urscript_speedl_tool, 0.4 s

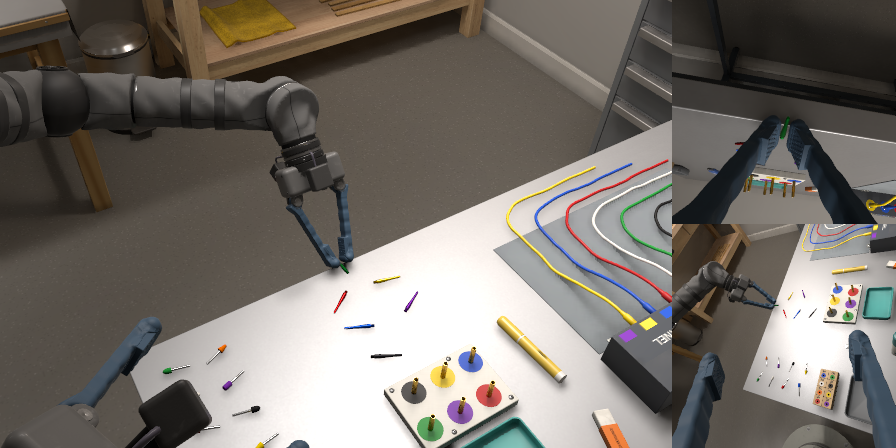R -87 423 243, 29 57 77, 79 31 -53, 124. L 5 784 706, 32 77 -55, 86 1 51, 8. Camera 798, 0 71 71, 100 0 0

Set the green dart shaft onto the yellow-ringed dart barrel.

speedl(in_tool([0.000, 0.000, 0.000, 0.00, 0.00, 0.00]), a=5) # right
rq_move(0) # right
speedl(in_tool([0.001, 0.001, 0.001, 0.00, 0.00, 0.00]), a=5) # left
rq_move(248) # left
